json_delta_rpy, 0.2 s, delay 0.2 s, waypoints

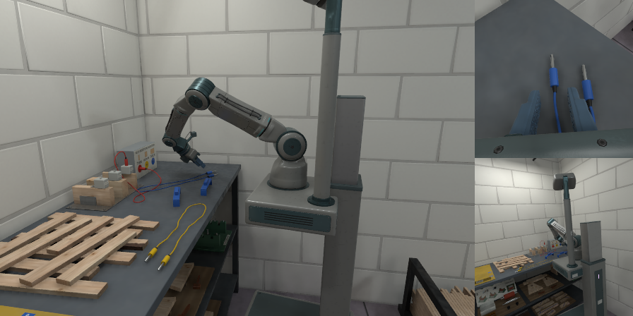R 540 -211 61, -35 -61 -71, -87 50 0, 32. Base. Camera -122 1143 467, 32 -92 -24, -95 -32 0

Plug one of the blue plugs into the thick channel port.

{"arm": {"position": {"x": -4.8, "y": -9.9, "z": -8.3}, "rotation": {"roll": 0.3, "pitch": -0.5, "yaw": 0.0}}, "base": {"forward": 0.2, "left": 0.0, "turn_left": 0.0}}
